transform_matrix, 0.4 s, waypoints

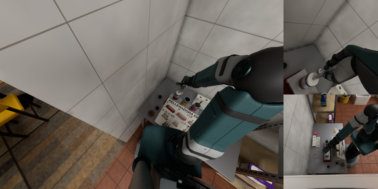R 510 -23 311, 0 -1 -100, 100 -7 0, 3, tips 15 36 124, 24 53 125, 7 55 125. Base. Camera 5 189 931, 49 12 -86, 24 -97 0
matrix: 0.068 0.998 -0.001 0.510 0.998 -0.069 -0.011 -0.023 -0.011 0.000 -1.000 0.311; gripper: 0.003; thumb: 0.015 0.036 0.124; index: 0.024 0.053 0.125; middle: 0.007 0.055 0.125
base: 0.000 0.000 0.000

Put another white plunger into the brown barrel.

matrix: 0.054 0.999 -0.006 0.512 0.998 -0.054 -0.020 -0.023 -0.020 -0.005 -1.000 0.303; gripper: 0.001; thumb: 0.016 0.044 0.121; index: 0.023 0.050 0.124; middle: 0.006 0.051 0.123
